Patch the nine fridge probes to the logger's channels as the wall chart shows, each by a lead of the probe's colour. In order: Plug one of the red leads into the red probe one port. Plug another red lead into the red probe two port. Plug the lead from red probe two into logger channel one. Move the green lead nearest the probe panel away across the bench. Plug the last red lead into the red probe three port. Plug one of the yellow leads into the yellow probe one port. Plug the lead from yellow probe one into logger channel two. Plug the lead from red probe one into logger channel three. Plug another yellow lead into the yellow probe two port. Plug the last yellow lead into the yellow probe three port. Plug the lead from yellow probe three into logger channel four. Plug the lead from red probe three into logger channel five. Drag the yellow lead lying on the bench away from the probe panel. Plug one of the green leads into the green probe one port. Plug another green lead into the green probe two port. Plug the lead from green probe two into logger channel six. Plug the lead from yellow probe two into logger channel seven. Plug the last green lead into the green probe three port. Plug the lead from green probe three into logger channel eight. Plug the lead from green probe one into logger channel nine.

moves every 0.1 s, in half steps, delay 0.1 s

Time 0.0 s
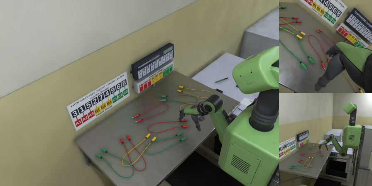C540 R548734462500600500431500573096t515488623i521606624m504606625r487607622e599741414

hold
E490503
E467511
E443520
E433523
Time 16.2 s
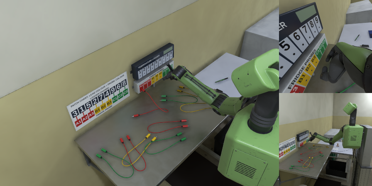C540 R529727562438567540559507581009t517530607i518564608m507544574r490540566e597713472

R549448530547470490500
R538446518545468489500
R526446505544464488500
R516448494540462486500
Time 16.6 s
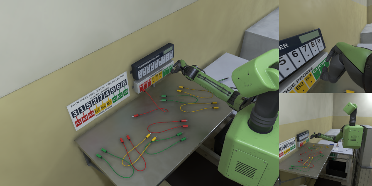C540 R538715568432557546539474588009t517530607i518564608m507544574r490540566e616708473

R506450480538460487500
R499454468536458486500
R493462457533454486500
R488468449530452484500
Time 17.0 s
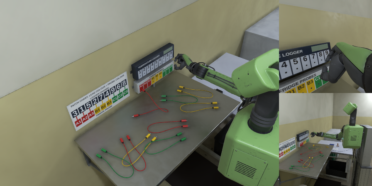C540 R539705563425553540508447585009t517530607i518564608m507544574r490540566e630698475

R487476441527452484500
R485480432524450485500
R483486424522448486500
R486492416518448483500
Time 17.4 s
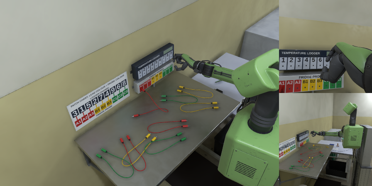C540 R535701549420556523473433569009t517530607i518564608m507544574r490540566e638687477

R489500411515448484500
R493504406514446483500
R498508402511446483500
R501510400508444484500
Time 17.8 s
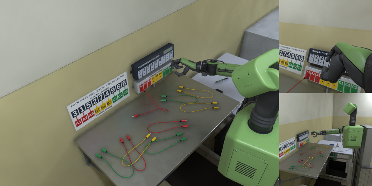C540 R533701529423564499443431545009t517530607i518564608m507544574r490540566e642674479

R508512402503448485500
R512512410500452486500
R514508428501460488500
R512506450500472493500
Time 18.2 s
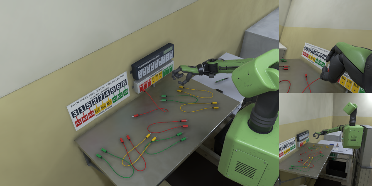C540 R535704509435572475424437519009t517530607i518564608m507544574r490540566e642664481

R508502474499486494500
hold
hold
R500500500
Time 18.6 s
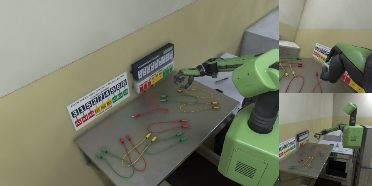C540 R537705504440574469421440511009t517530607i518564608m507544574r490540566e641661481

B500500501
B500500504
B500500511
B500500519
B500500528
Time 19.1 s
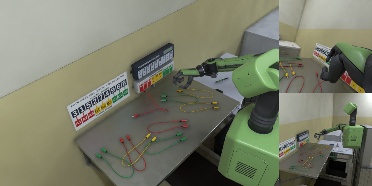C540 R534705503440573468421440510009t517530607i518564608m507544574r490540566e638661482

R497500498 B500500535
B500500543
B500500549
B500500556
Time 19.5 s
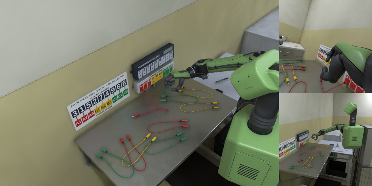C540 R519705496444574462420440501009t517530607i518564608m507544574r490540566e623661487

R499498499 B500500561
B500500567
B500500572
R500500497 B500500577
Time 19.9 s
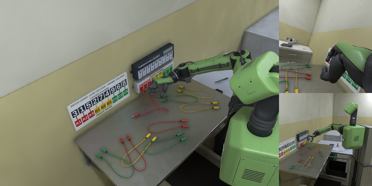C540 R496705481452573452421440487009t517530607i518564608m507544574r490540566e599661492

B500500580
B500500582
B500500584
B500500586
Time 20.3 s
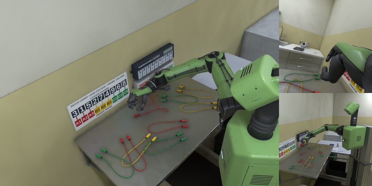C540 R471705456465574442427440469009t517530607i518564608m507544574r490540566e568661491

B500500587
B500500587
B500500586
B500500584
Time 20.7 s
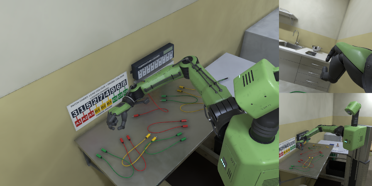C540 R451705423480574435437440451009t517530607i518564608m507544574r490540566e537661481

B500500582
B500500578
B500500575
B500500570
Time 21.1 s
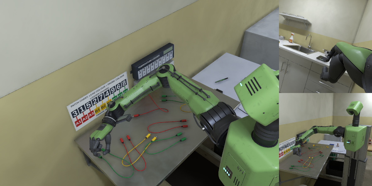C540 R441705389496574432450440438009t517530607i518564608m507544574r490540566e511661466

B500500565
B500500559
B500500553
B500500546
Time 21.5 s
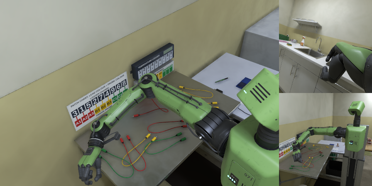C540 R439705361509574433462440429009t517530607i518564608m507544574r490540566e494661451

B500500539
R499500502 B500500531
B500500523
B500500516
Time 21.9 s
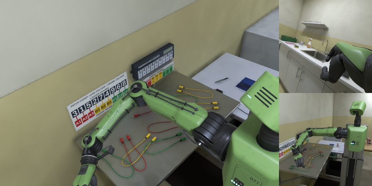C540 R440705345516574434470440426009t517530607i518564608m507544574r490540566e486661441

R499500502 B500500508
B496500502
B487500499
B476500499
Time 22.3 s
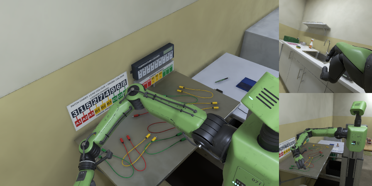C540 R440705343517574435472440425009t517530607i518564608m507544574r490540566e486661441

R507496505 B464500500
B454500500
B445500500
B439500500
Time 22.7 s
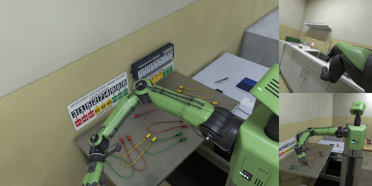C540 R452705354517574435472440425009t517530607i518564608m507544574r490540566e499661453

B434500501
B432500501
B432500501
B435500501
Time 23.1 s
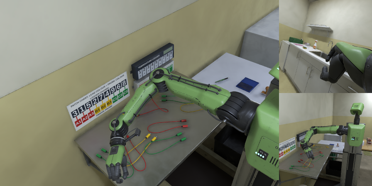C540 R473705373517574434472440425009t517530607i518564608m507544574r490540566e520661472

B439500501
B445500500
B454500500
B464500500
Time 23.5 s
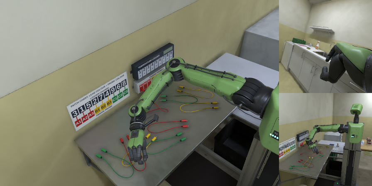C540 R491705390517573434472440425009t517530607i518564608m507544574r490540566e537662488

B475500500
B487500500
B497500496
B501500486
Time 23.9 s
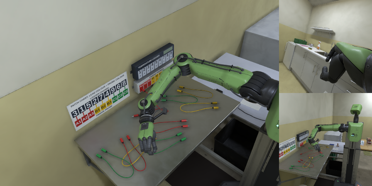C540 R498704396517573434472440425009t517530607i518564608m507544574r490540566e542662493

B501500472
B500500458
R504498508 B500500446
B500500436
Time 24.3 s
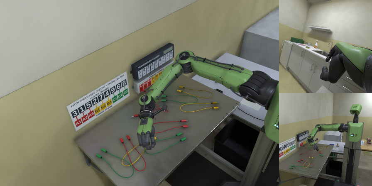C540 R496705409511574433465440428009t517530607i518564608m507544574r490540566e551661504

B500500429
R498500500 B500500424
B500500422
B500500424
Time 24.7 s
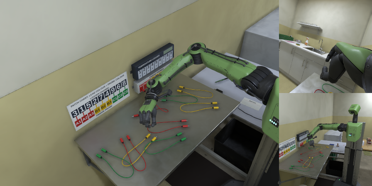C540 R497705441497574432451440437009t517530607i518564608m507544574r490540566e572662522

B499500427
B499500433
B499500442
B499500453
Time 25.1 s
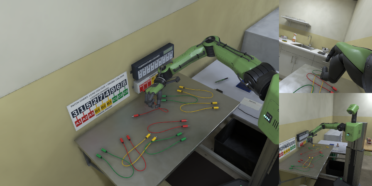C540 R504705470484574434439440448009t517530607i518564608m507544574r490540566e594662535

R514496500 B500500466
B501500481
R512496497500500500500
hold
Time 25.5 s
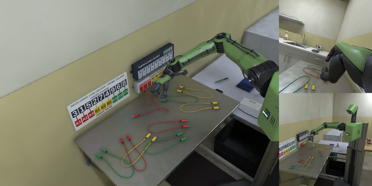C540 R510705483478573436435440454009t517530607i518564608m507544574r490540566e603662538

hold
hold
hold
hold
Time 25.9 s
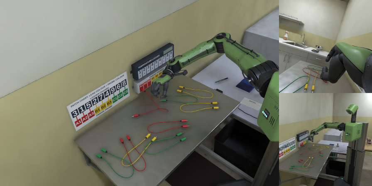C540 R509705482478573436435440454009t517530607i518564608m507544574r490540566e602662538

R513498501
R513506501e500508500
R515520503e500522500
R513534503e500534500
R513546503e500544500
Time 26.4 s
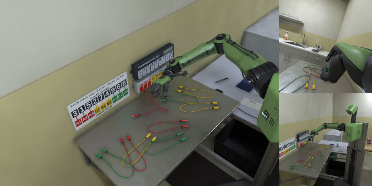C540 R509708482478573436435440454009t517530607i518564608m507544574r490540566e602666538

R513554501e502552500
R513552501e502550500
R511544502e500544500
R511542502e500542500
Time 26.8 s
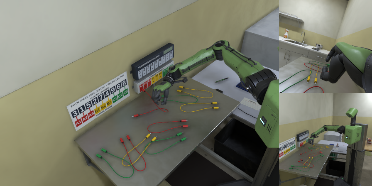C540 R510720482477573436435440454009t517530607i518564608m507544574r490540566e603677538

R511542502e500544500
R511544502e500546500
R511544502e500544500
R511542502e500544500
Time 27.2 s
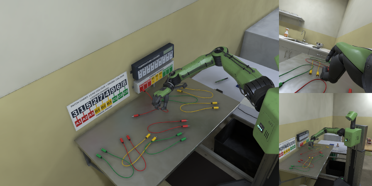C540 R510729482477573436435440454009t517530607i518564608m507544574r490540566e603687538

R511544502e500544500
R511540502e498542500
R511532502e498536500
R511516502e498520500
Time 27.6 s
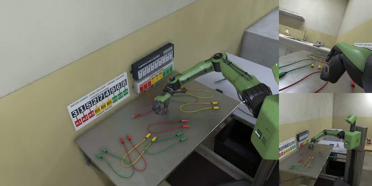C540 R510739482478573436435440454009t517530607i518564608m507544574r490540566e602696538

hold
hold
R520492500506492499500
R529488500513482495500
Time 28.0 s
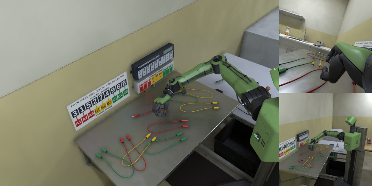C540 R510740482478574436435440453009t517530607i518564608m507544574r490540566e602695538

R536482498521472493500
R544478496526464490500
R549476497529458485500
R547476498531456483500
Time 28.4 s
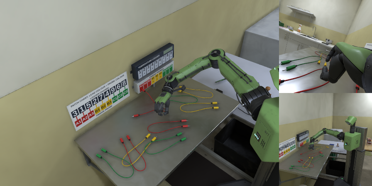C540 R516737482496584446445453431009t517530607i518564608m507544574r490540566e594677535

R544480502531458481500
R539484508531458481500
R533488511532458478500
R525492513532458478500
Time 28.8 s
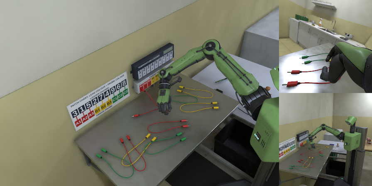C540 R523734483522592469465477409009t517530607i518564608m507544574r490540566e580660523

R519494510530458477500
R513498505528458477500
R512514497523460476500
R513532493518466480500
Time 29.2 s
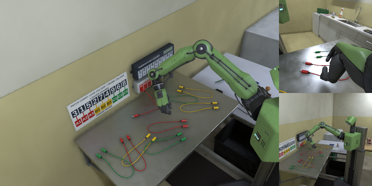C540 R525733485542591498493501400009t517530607i518564608m507544574r490540566e564654505

R518542496509478486500
R521542501
R520526506
hold
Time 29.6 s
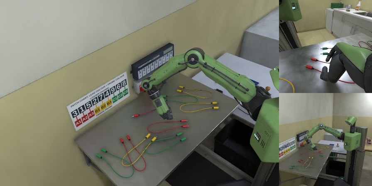C540 R527741484550586510507507400009t517530607i518564608m507544574r490540566e557657499

hold
hold
hold
B500500499
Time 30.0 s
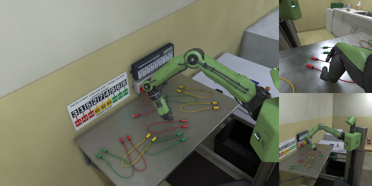C540 R527741484549586509507507400009t517530607i518564608m507544574r490540566e557657499

B500500490
B500500476
R512500506 B500500467
R512500507 B500500472
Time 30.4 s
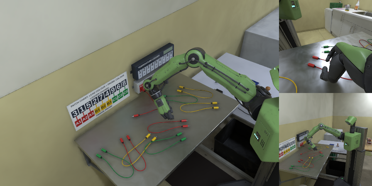C540 R530741489550586507502507400009t517530607i518564608m507544574r490540566e562657504

hold
hold
hold
hold
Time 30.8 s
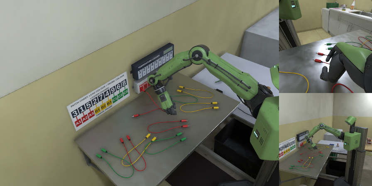C540 R533741493550586505498507400009t517530607i518564608m507544574r490540566e564657506

R512498505500500500500
hold
hold
R502484487500496508500
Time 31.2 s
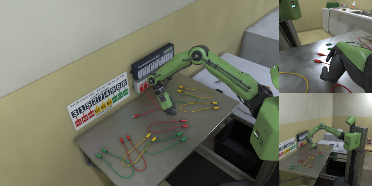C540 R533741493550586505499507400009t517530607i518564608m507544574r490540566e564657506

R496472472501490516500
R495478462505488522500
R501498462506488519500
R510520478503490510500
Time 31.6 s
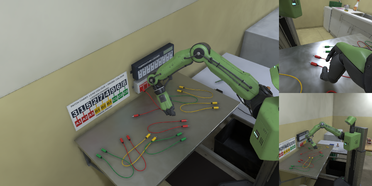C540 R530738487539591510504509401009t517530607i518564608m507544574r490540566e565650502

R518534497501494502500
R516526505
R513510507
hold
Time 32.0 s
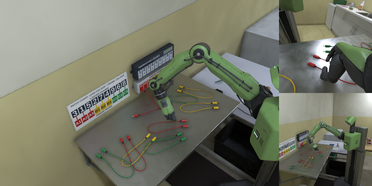C540 R530743485537592512508510401009t517530607i518564608m507544574r490540566e564651501

hold
hold
hold
R523508507497500497500
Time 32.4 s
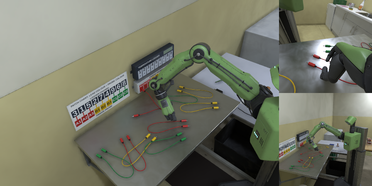C540 R531743485537592512508510401009t517530607i518564608m507544574r490540566e564651501

R540520507491500492500
R557532508486500488500
R563538508486502488500
R552540507489502491500
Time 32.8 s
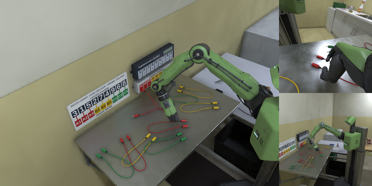C540 R538748485543590506508502400009t517530607i518564608m507544574r490540566e565656506

R533538506
R520532504503500501500
R511524503
R509514503
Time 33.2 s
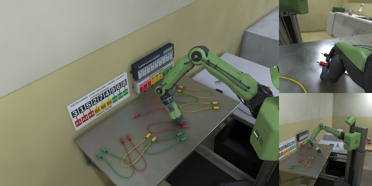C540 R543755485545589503507500400009t517530607i518564608m507544574r490540566e564660508

hold
Rt499505501i500496501
hold
Rt499504500i500496500
